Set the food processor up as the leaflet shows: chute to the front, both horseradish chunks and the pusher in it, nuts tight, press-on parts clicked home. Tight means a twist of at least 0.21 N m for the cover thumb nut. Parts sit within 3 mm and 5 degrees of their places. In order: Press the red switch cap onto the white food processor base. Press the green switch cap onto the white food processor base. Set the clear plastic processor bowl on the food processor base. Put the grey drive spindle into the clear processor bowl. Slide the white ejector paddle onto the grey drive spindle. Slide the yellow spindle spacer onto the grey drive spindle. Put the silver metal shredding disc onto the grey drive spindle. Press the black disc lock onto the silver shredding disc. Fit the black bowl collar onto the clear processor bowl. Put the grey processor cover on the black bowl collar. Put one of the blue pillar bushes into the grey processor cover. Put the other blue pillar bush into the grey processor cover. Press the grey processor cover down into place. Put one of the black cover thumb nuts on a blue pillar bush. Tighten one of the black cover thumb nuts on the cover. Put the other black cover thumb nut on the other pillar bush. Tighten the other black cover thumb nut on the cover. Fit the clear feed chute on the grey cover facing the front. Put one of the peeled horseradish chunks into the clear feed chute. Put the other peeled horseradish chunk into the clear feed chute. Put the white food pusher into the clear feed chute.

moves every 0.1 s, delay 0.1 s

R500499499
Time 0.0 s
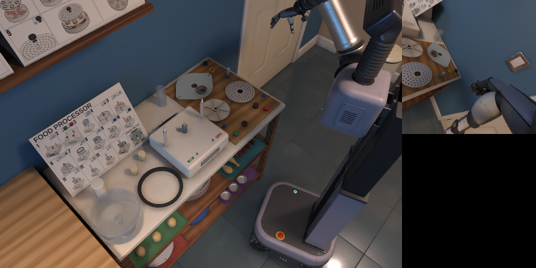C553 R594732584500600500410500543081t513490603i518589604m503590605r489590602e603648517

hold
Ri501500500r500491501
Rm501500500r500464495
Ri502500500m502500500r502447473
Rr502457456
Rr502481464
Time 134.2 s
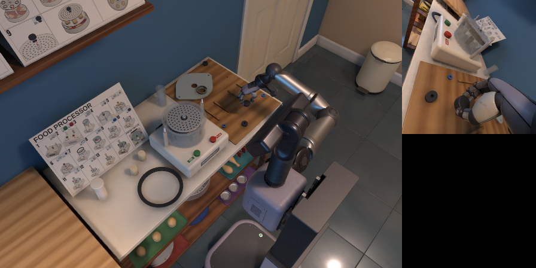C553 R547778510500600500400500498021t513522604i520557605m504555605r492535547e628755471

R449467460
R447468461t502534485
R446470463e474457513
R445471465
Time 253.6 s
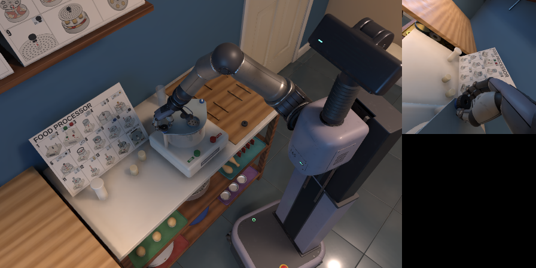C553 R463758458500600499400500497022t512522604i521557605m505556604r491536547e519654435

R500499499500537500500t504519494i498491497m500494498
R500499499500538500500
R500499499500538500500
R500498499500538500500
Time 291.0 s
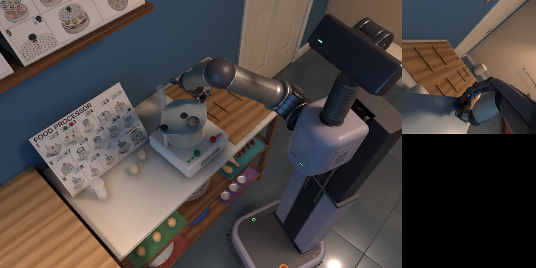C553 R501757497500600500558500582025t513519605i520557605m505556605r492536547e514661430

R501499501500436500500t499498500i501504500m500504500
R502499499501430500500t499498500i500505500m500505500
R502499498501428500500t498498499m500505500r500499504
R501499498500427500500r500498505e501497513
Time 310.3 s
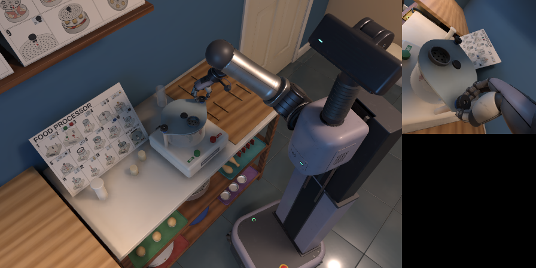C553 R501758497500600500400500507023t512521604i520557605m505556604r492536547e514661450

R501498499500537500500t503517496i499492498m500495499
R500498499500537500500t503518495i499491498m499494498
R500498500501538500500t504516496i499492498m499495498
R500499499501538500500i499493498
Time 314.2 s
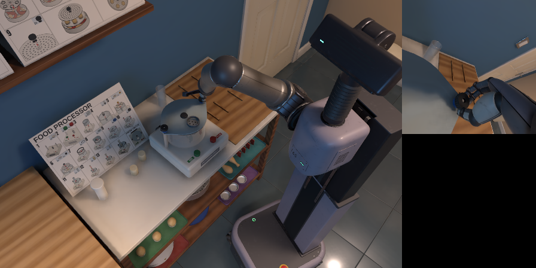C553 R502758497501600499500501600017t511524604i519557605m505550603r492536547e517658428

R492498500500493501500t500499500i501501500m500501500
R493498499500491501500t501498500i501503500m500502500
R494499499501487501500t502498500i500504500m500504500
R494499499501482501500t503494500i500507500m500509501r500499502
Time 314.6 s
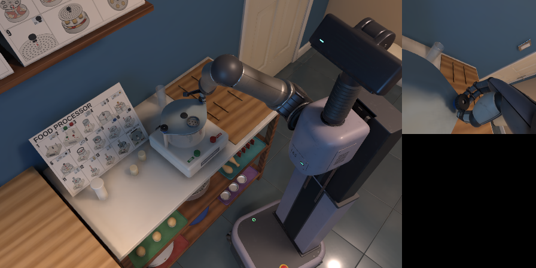C553 R502758498500600499493501600023t509520604i520559605m504553604r492536547e517657429

R497499499501475500500t504495500i500504500m501509501r500499504
R500499499500468500500t503496500i500501500m501509501r500498505
R502499499500459500500t501499500m501505501r500499505
R502499499500450500500t500501500m500501500r500499504e499499526
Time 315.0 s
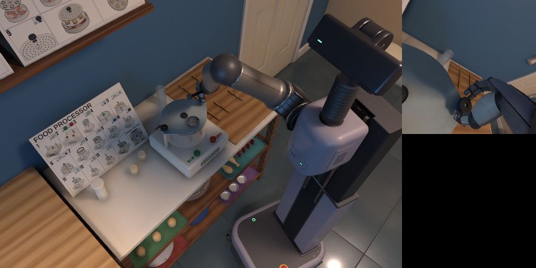C553 R500758497500600500466500594037t513514604i520564605m505563605r492534551e517656431

R501499499500443500500m500499500r500500503
R501499499500440500500r500500502
R501500498500438500500e498505543
R501500498500438500500
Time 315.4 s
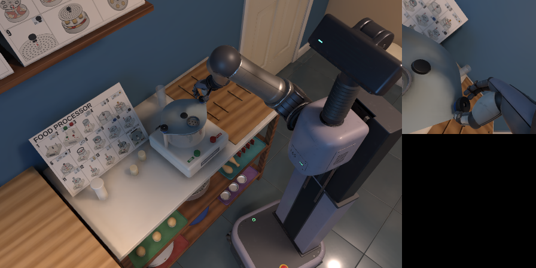C553 R500758498501600501414500550035t513515604i520563605m505563605r492534555e517656442

R502500498499446500500
R502499499499464500500
R502499499
hold
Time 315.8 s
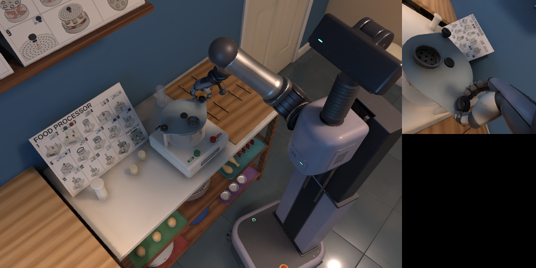C553 R500758498501600500400501507035t513515604i520563605m505563605r492534555e516659451

hold
hold
hold
hold
R500499499500504500500t500503500i500496500m500497500
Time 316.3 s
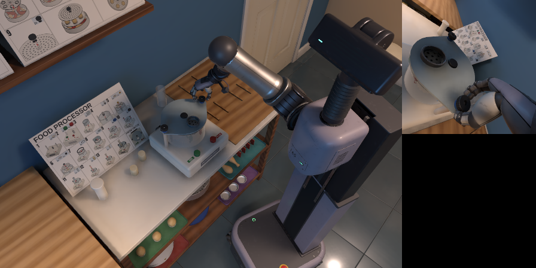C553 R500758497500600500400500504035t513515604i520563605m505563605r492534555e516659452

R501499499500507500500t500511500i500488500m500489500
R501499499500508500500t500511500m500488500
R500499499500507501500t500502500i500494500m500495500
R500500499500505500500t501506499i499495499m500498499
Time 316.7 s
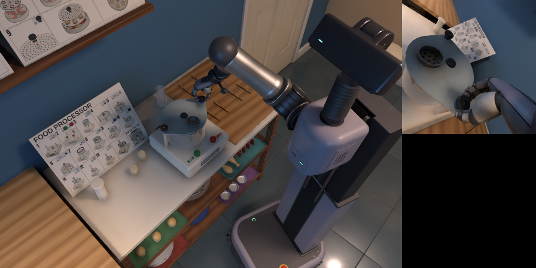C553 R500758497500600500401500512024t512518605i521556606m505555606r492534555e516658450

R500500499500505500500t502520494i498489496m499492496r500500498
R501499499500508500500t504532488i497484494m499487494
R501499499500512500500t505535485i497482493m499485493r500500497
R500499499500516500500i497481493m500485493
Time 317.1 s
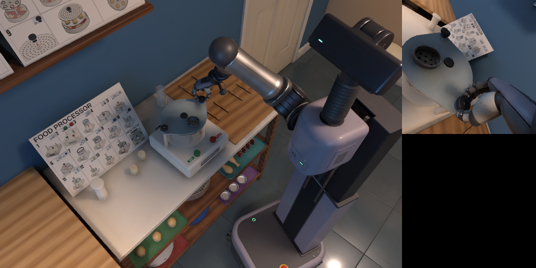C553 R500758497500600500402500519021t510521604i520555606m505554605r492534553e517658449

R500499499500518500500r500500498
R500499499500519500500t508533486r500500498
R500499499501519500500t509531488i497483494m499486494r500500498
R500499499501519500500t511534485i496482493m498485493r500500498
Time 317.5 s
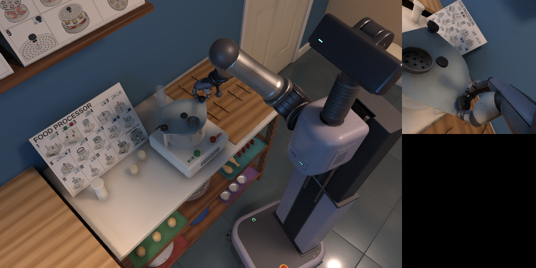C553 R500758497500600500407500538020t507521604i521554606m506554605r492534551e517657446

R501499499500519500500r500500498
R501499499500520500500t513534485r500501498
R501499500500519500500t515534485
R501499500500514500500
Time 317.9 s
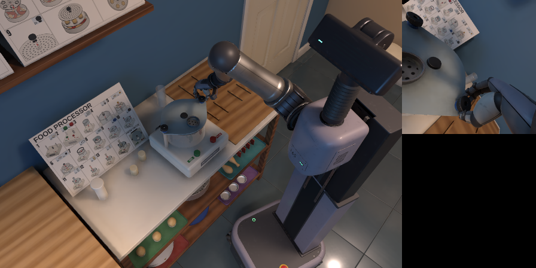C553 R500758497500600500417500556019t504522604i520554605m504554605r492535548e517656441

Rt518534485m500485493r500501499
hold
hold
Rt520534484i497482493r500501499
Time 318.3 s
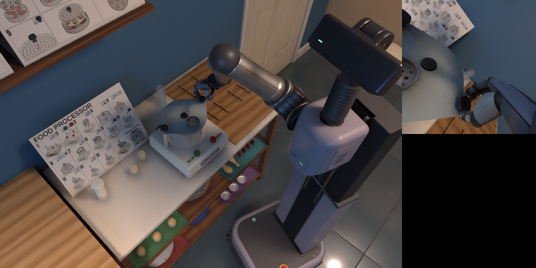C553 R500758497500600500421500561019t504522604i520554606m504554605r492536547e517656440

hold
Rt515527490i498486495m500489495
R500498499t505510499i499495499m500496499
Rt499499500i500501500m500501500r500499501
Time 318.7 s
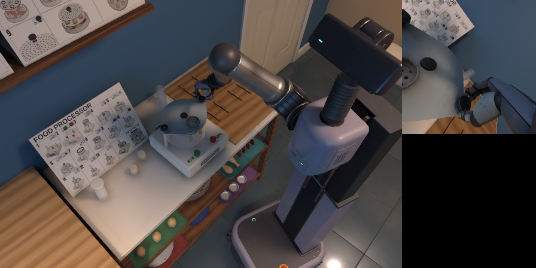C553 R500758497500600500421500561021t505521604i521555606m504554605r492536547e517656440

R500498499t499498500i499502500m500502500
Rt500498500i499503500m500503500
Rt500497500i499504500m500504500
Rt505489499i500511499m500512500r500499503
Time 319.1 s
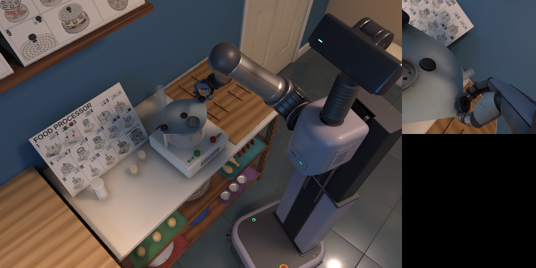C553 R500758497500600500421500561027t504518604i520558606m504557605r492535547e517656440

Rt507490500i500511499r500499504
R501499499500502500500t506493500m501508500r500499505
R501499499500513500500t504498501i500503500r500499505
R501498499500524500500
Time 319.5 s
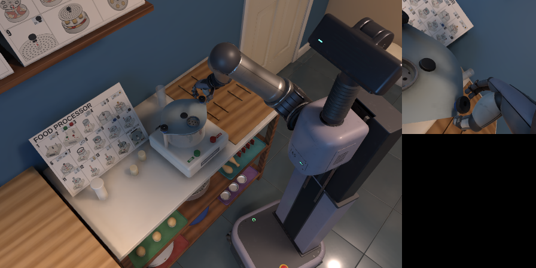C553 R500758497500600500423500564047t511509604i520568605m505568605r492534553e517656439

R501498499500534500500t502501500
R501498498500536500500t501501500r500500501
R501498498500527500500
R501499499500516500500
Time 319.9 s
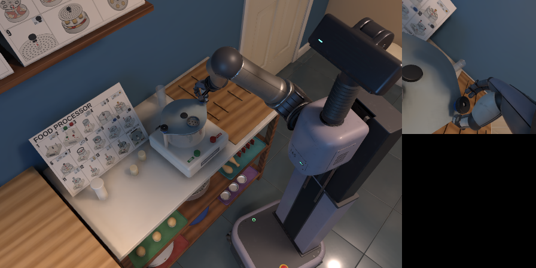C553 R500757497500600499450501587046t512510604i520569605m505568605r492534555e518655433

R500499499
hold
hold
hold
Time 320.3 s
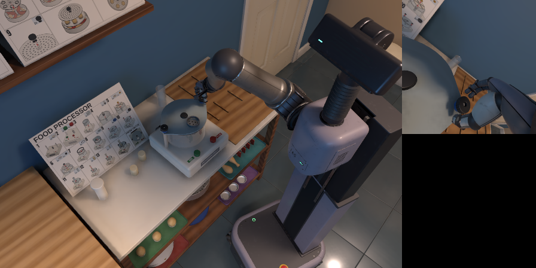C553 R500757497500600499455501590046t512510604i520569605m505568605r492534555e518655432

R500484500501499500500t500496500i500504500m500504500
R497470503501498500500t500492500i500508500m500508500
R483467514501496501500
R469475527502493502500
R456492538502492502500
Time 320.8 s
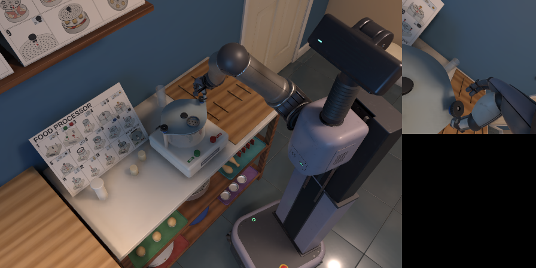C553 R496749501499600501452499588061t512503604i520576605m505576605r492534555e524648437

R450507543503491502500
R447518544503490502500
R448524543503490502500
R449528542503490502500
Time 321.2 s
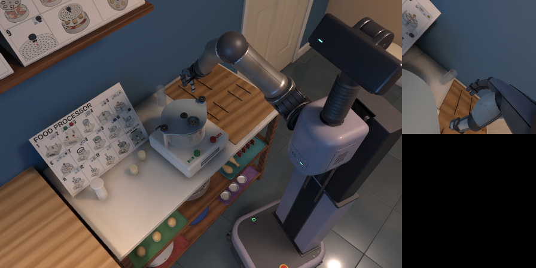C553 R481752513498600503444497583061t512502604i520576605m505576605r492534555e520654452

R450531542503490502500
R451534541503490502500
R452536540503490503500
R454538538503491503500
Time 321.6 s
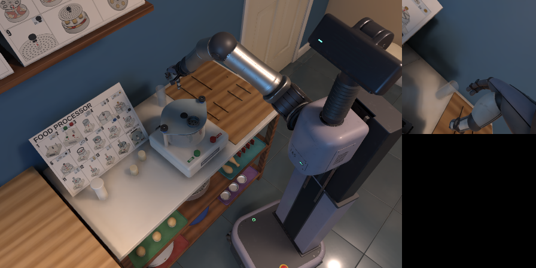C553 R465762525496600505436494576061t512502604i520576605m505576605r492534555e516669469

R458539535502491503500
R469535529502493503500
R481528523502495503500
R491516515
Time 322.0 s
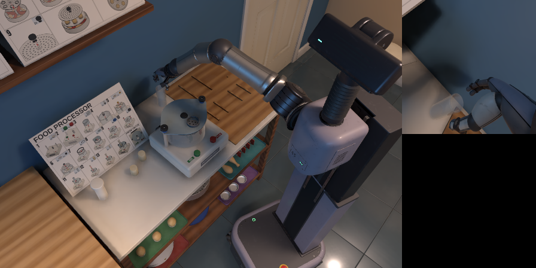C553 R451776536494600506428491569062t512502604i520576605m505576605r492534555e519688483

hold
R499502503
hold
hold
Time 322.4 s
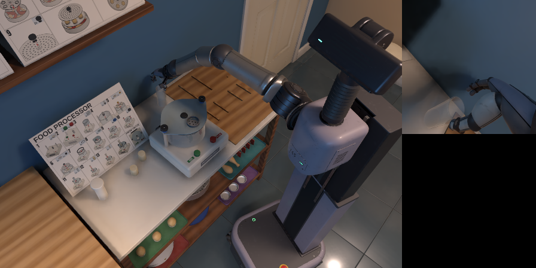C553 R450778538492599507428489568061t512502604i520576605m505576605r492534555e520692485

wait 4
R501499498
hold
R501498498
hold
R501498498
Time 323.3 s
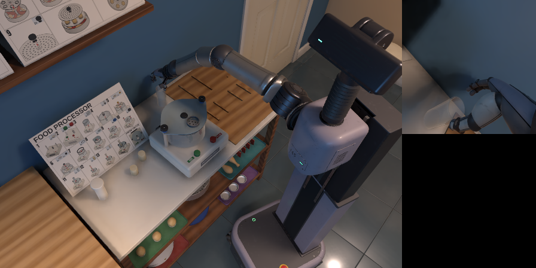C553 R450778538492599507428489568061t512502604i520576605m505576605r492534555e520692485

hold
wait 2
R503511499
R504522499
R504530499500500499500
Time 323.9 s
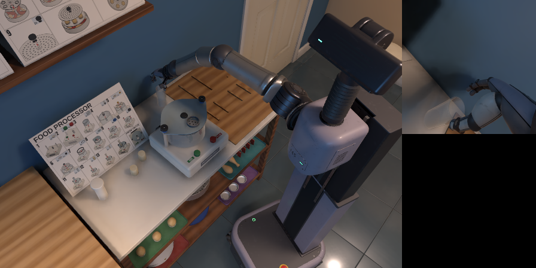C553 R450779538492599507428489568061t512502604i520576605m505576605r492534555e519694485

R502528499
R502520499
hold
hold
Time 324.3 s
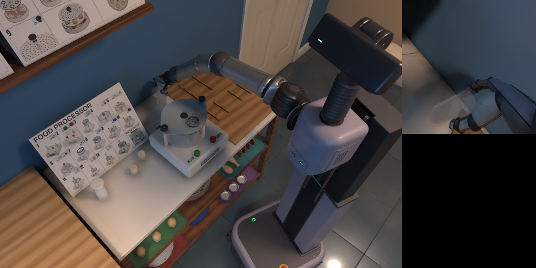C553 R450788538493600507428490568061t512502604i520576605m505576605r492534555e519701485

hold
hold
hold
R502500499t500509500i500491500m500491500
R502500499501500501500t500512500i500487500m500488500
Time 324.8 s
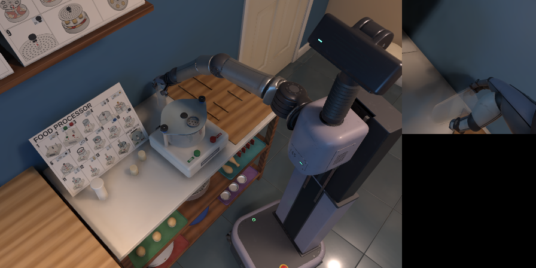C553 R450789538493600507428490568058t512504604i520574605m505574605r492534555e519702485

Rt500512500i500488500m500488500
Rt500510500i500495500m500495500
Rt501505500i500498500
Rt502518497i499491499m500492498r500501498
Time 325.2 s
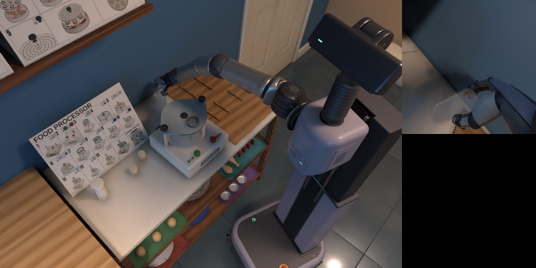C553 R451789538492599508428489568043t512511605i520567605m506566606r492534555e518702484

Rt503530492i499485497m499486495r500500497
Rt503533490i498483496m499484494
Rt503534489i498480495m499482494r500500498
Rr500500498
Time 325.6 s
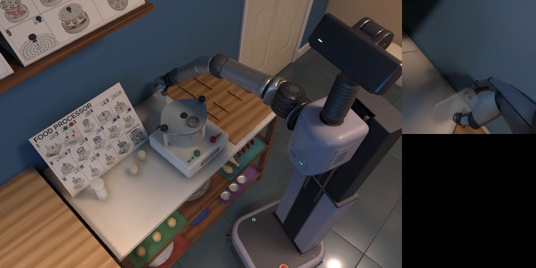C553 R451789538492599508428489568040t513512604i520566605m505565605r492534552e518702484

Ri499481496m500483495r500500498
R501497499500500500500r500500498
R500488499498498498500
R499478499496495496500r500500498e522491523
R498468498493491492500
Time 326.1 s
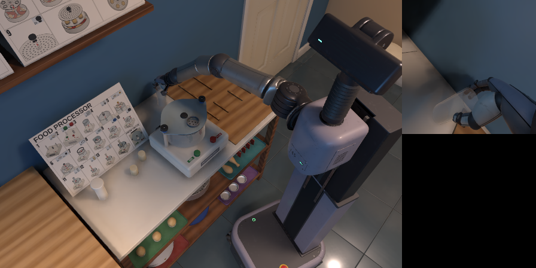C553 R450786538494600506426492567040t513512605i521565605m505565605r492534549e521700487

R497461497491487489500
R495456495490484487500r500501499
R494453491489482486500
R494452485490480487500
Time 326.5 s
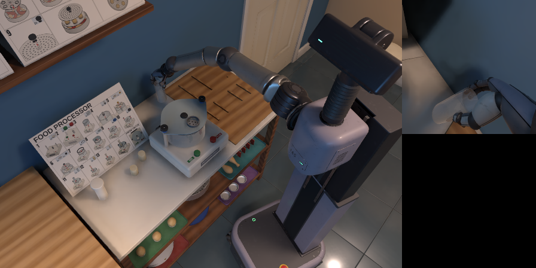C553 R449776538505600498419505558040t513512605i521565605m505565605r492534548e526700492

R495452478492479488500
R499453472494479490500r500501499
R503456469496479493500e513482512
R508459466497479495500e529491524
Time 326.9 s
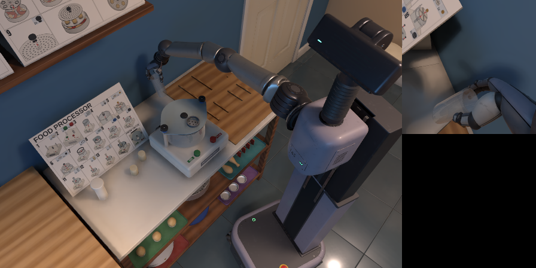C553 R448761531519598492410521538040t513512605i521565605m505565605r492535547e525697491

R512461463499479499500
R515461461501478502500
R518461458502478506500
R521463455502477508500
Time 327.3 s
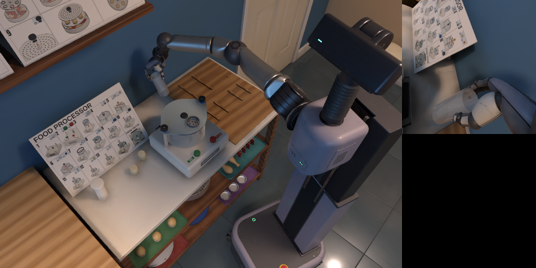C553 R452750520523597495404523515040t513512605i521565605m505565605r492536547e538702500

R525467455501478510500
R529470455501478510500
R532474456500478510500
R534477456499478511500
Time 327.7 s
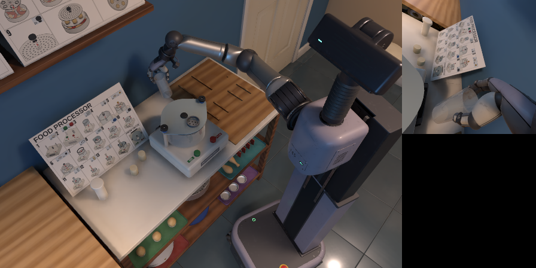C553 R459740506512599501401512492040t513512605i521565605m505565605r492536547e549716503

R535481455498477510500
R536484454497477510500
R537486454496476509500
R538488453496476508500
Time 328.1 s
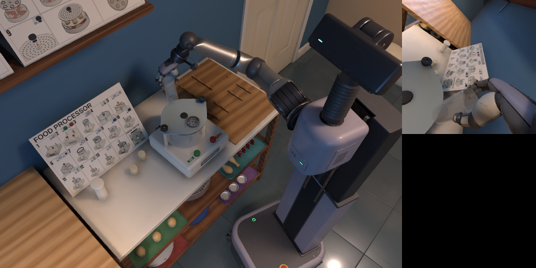C553 R471733491499600500406499465040t513512605i521565605m505565605r492536547e557725503

R540490452496476507500
R541494452496475505500e521522493
R542500452497475503500e519522491
R538506456497477502500
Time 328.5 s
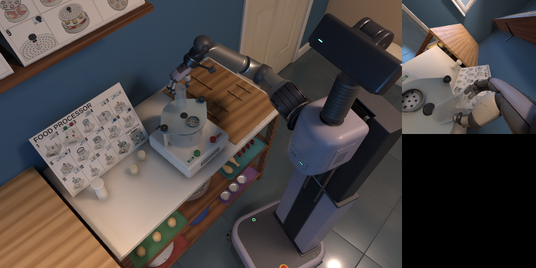C553 R484730477492600496419491442040t513512605i521565605m505565605r492536547e564732501

R530512465498480501500
R520515476498485500500
R511512486
hold
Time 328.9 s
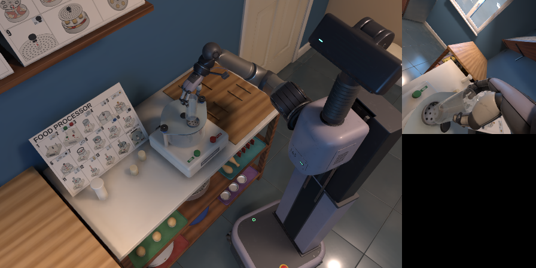C553 R491734469492599493430489429040t513512605i521565605m505565605r492536547e569736499

hold
hold
hold
R500499499500499500500
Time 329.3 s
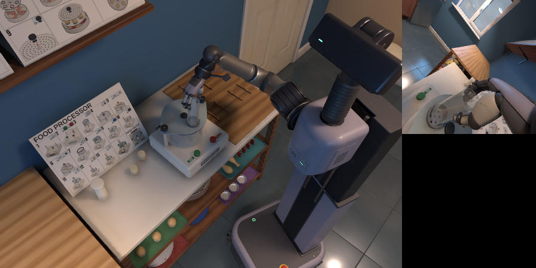C553 R492735468492599492431489428040t513512605i521565605m505565605r492536547e569736499

hold
R500499499
hold
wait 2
Ri497481496m500484496
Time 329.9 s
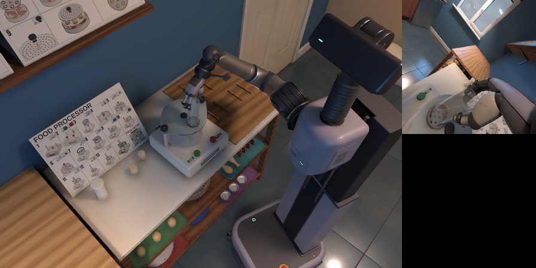C553 R492735468492599492432489428040t513512605i521565605m505565605r492536547e569736499

R500500499
hold
hold
R499500499501500499500
R497502498503501496500
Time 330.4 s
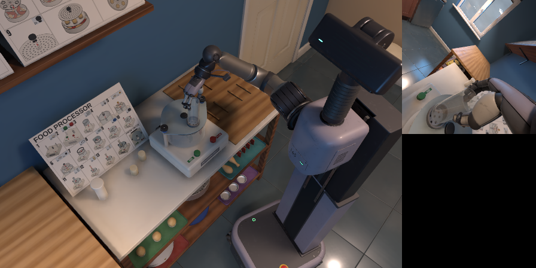C553 R492735468492599492432489428040t513512605i520566605m505565605r492536547e569736499

R495503497505501494500
R494504496506500493500
R495504496505500493500
R496505497504500495500
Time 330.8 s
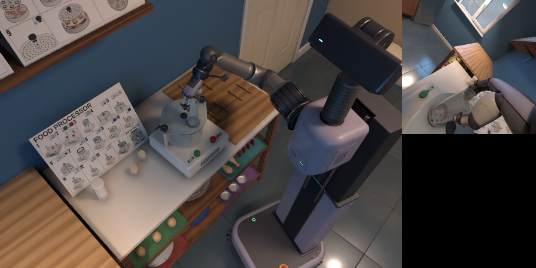C553 R491736468498600497431497428040t513512605i520566605m505565605r492536547e566732501

R498504497
R498503497
R498502497
R498502497
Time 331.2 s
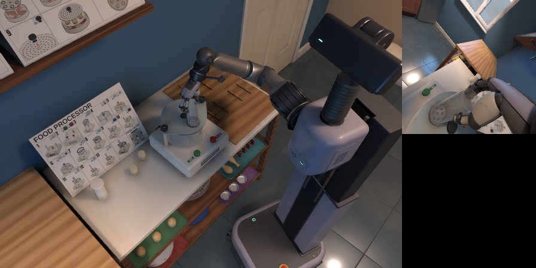C553 R490737467501600500431501428040t512512604i520566605m505565605r492536547e565731501

R499502497499500501500
R501502499498500502500
R503502501496500504500e508513494
R504503502495500504500
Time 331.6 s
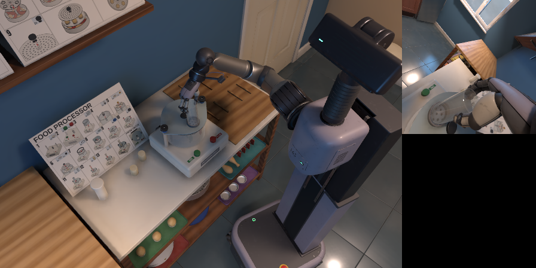C553 R490738467500600499431499428040t511512604i520565605m505565605r492536547e566732501

R505504503495500504500
R504506502
R503507501498500502500
R502509500
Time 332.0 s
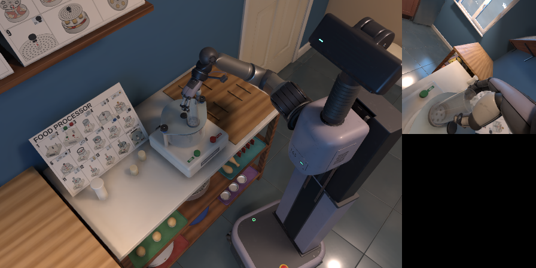C553 R491738468496600494431493428040t511512604i519565605m505565605r492536547e568735499

R501511500
R501513500
R501515499m499482494
R500500499500500499500
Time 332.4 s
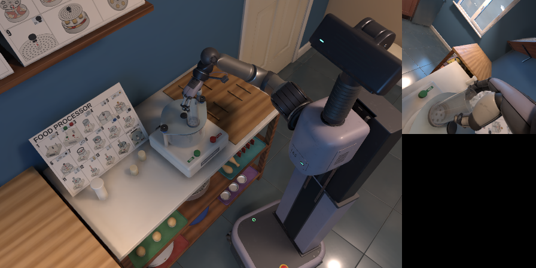C553 R491738468494600493431491428040t510513604i519566605m505566605r492536547e569736499

hold
hold
hold
hold
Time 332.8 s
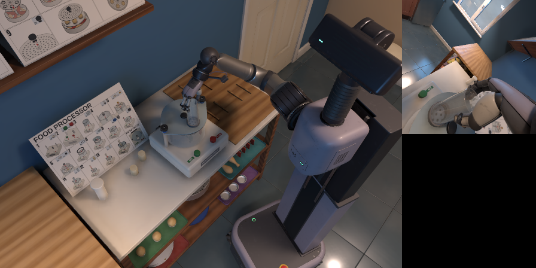C553 R491738469495600493431492428040t511513604i519566605m504565605r492536547e569735500

hold
R501497499
R501495499
R501494499
